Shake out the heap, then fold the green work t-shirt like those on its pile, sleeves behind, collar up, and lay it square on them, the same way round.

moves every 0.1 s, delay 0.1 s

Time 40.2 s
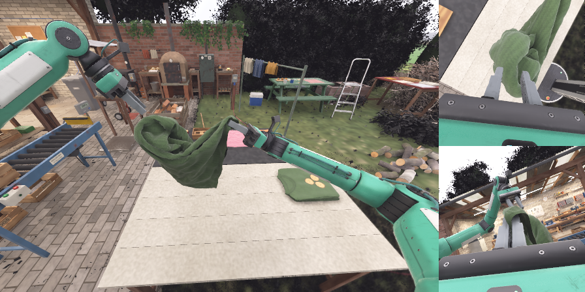C536 R505560368413452506495521598003e624594304 L432552367547586519539500408041e358550293 E498536

R499473499497505498500 L495499496501500500539
R499472498498505499500e504486502 L494498494501500500530
R499473497498505499500e502486503 L489496491500500499500
R499473498498505498500 L483493489500500498500
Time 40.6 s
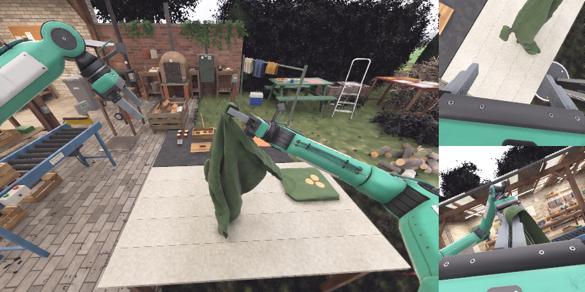C536 R505549368412455514503525597003e626589304 L430552366546587520539500408109e356551291 E498536

R499473498498505498500 L478492487501500498500
R499473498498505499500 L475491486501500498500
R499474498498504499500 L473490485501500497500
R499475499497504498500 L474490484501500497500
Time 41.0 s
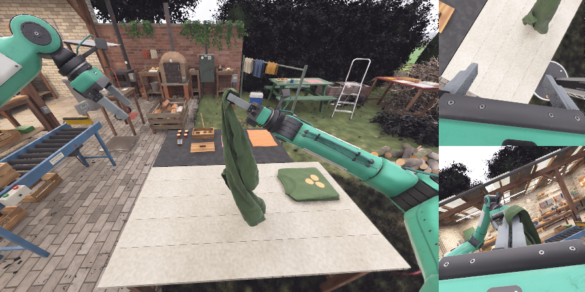C536 R504538367412458522511528595003e627584305 L421549361549585520539500408109e351552285 E498536

R499476498498504498500 L477491485501500498500e490500483
R500479498498504499500 L480492488501500498500
R501484498499503500500 L485493490501500498500
R501489499499502500500 L491495493
